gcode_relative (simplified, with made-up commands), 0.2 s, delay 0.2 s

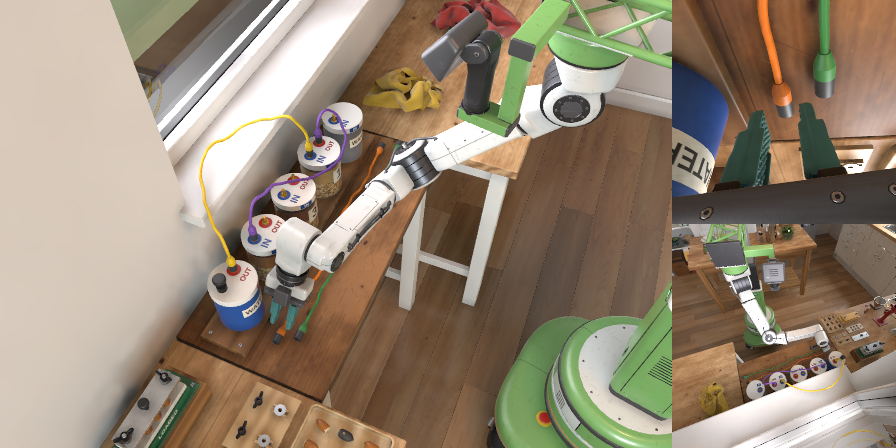R 669 543 859, 1 39 -92, -97 -22 -10, 28. Base. Camera 136 978 2041, 39 -48 -78, -81 -59 -5

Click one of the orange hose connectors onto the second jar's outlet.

G91 G1 X0.9 Y6.7 Z-14.6
